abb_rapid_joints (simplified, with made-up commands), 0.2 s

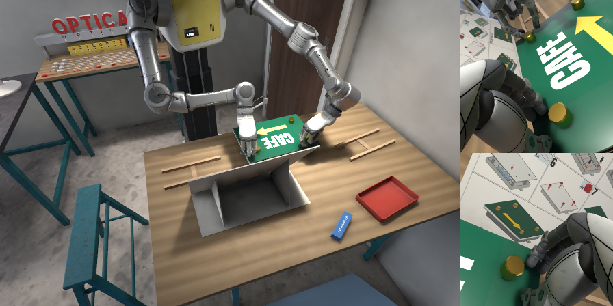R joints 48 21 -67 93 15 -96 98, 653 -39 80, 0 0 -100, 90 -43 0, 28, tips 15 29 134, 26 72 135, 7 73 136, -11 43 71. L joints 62 32 -53 46 104 -75 -82, 738 204 79, 0 0 -100, 10 99 0, 28, tips 15 -29 134, 26 -73 136, 7 -73 135, -11 -43 71. Torso joints 829. Base. Camera 1284 -437 819, -63 30 -71, 47 88 -4
T_ROB_R: MoveAbsJ [48.4,21.0,-67.3,93.0,15.3,-95.9,98.2], v10, fine, tool0;
T_ROB_R: g_MoveTo 27.9;
T_ROB_R: Set_thumb [15.0,28.6,133.9];
T_ROB_R: Set_index [25.9,72.3,135.2];
T_ROB_R: Set_middle [7.0,73.1,135.5];
T_ROB_R: Set_ring [-10.6,43.3,71.4];
T_ROB_L: MoveAbsJ [62.0,31.9,-53.3,46.1,104.0,-75.1,-81.7], v10, fine, tool0;
T_ROB_L: g_MoveTo 27.7;
T_ROB_L: Set_thumb [15.0,-28.9,134.0];
T_ROB_L: Set_index [25.9,-72.8,135.7];
T_ROB_L: Set_middle [7.0,-72.9,135.2];
T_ROB_L: Set_ring [-10.7,-43.4,71.3];
Set_torso [828.7];
Set_base [0.0,0.0,0.0];

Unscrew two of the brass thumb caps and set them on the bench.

T_ROB_R: MoveAbsJ [48.0,19.1,-68.2,93.8,14.3,-97.9,99.6], v40, fine, tool0;
T_ROB_R: Set_thumb [15.1,29.0,134.1];
T_ROB_R: Set_index [25.9,71.7,135.5];
T_ROB_R: Set_middle [6.9,72.8,135.7];
T_ROB_R: Set_ring [-10.5,43.2,70.8];
T_ROB_L: MoveAbsJ [60.8,34.0,-55.9,53.7,104.8,-71.8,-77.1], v200, fine, tool0;
T_ROB_L: g_MoveTo 27.6;
T_ROB_L: Set_thumb [14.6,-28.9,133.9];
T_ROB_L: Set_index [25.4,-72.3,135.5];
T_ROB_L: Set_middle [7.0,-72.2,135.3];
T_ROB_L: Set_ring [-10.7,-42.6,71.4];
Set_torso [830.8];
Set_base [0.0,0.2,0.0];
